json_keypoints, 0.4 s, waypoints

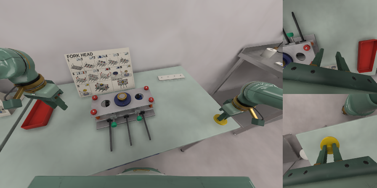R 372 -436 84, 0 -1 -100, -26 97 -1, 18. L 365 363 205, -1 0 -100, 15 99 0, 40. Base. Head 0 49. Camera 134 0 552, 66 0 -75, 0 -100 0
{"right": {"points": [371.7, -434.6, 204.0, 377.1, -454.1, 84.2, 367.1, -417.2, 83.9]}, "left": {"points": [366.1, 362.4, 325.0, 369.6, 392.6, 205.0, 360.7, 333.0, 204.9]}, "base": [0.0, 0.0, 0.000], "head": [0.003, 0.851]}

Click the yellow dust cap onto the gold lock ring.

{"right": {"points": [381.9, -386.8, 280.1, 385.2, -396.4, 160.1, 380.0, -377.1, 160.1]}, "left": {"points": [365.9, 362.9, 324.9, 369.5, 393.0, 204.9, 360.5, 333.4, 204.9]}}
